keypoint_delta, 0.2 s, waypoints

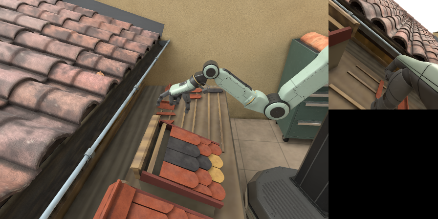R 7 509 763, -21 98 4, -97 -22 15, 82, tips 19 -2 148, 27 50 76, 5 149 145, -13 45 71. Base. Camera 1468, -6 55 83, 99 10 0

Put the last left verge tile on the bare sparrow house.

R480521544507497500514507499t500500500i500500500m500500499r500500500 B500500500
